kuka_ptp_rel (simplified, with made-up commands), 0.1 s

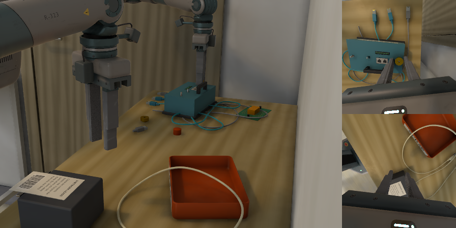R joints 92 40 -82 111 95 -98 8, 561 -186 143, -1 0 -100, 89 -46 -1, 42. L joints 110 71 -115 99 95 -84 -147, 551 520 87, 0 0 -100, -13 99 0, 35. Torso joints 682. Base. Camera 944 -843 466, -32 88 -34, 94 35 2

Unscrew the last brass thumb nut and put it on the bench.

L: GRIP(29.7)
